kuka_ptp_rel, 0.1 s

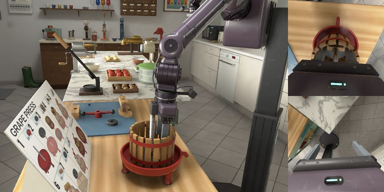R joints -36 137 51 118 -74 33 156, 422 -206 395, 0 0 -100, 0 -100 0, 110. L joints 56 117 -108 88 -38 15 -71, 110 681 125, 4 4 -100, -68 73 0, 59. Torso joints 904. Base. Camera -253 1330 500, 53 -79 -31, -82 -56 3

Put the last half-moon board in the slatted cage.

R: PTP_REL {A1 -0.05, A2 0.09, A3 0.02, A4 -0.06, A5 0.02, A6 0.01, A7 0.03}
L: PTP_REL {A1 -1.20, A2 2.09, A3 3.23, A4 1.37, A5 -2.33, A6 0.72, A7 -0.44}
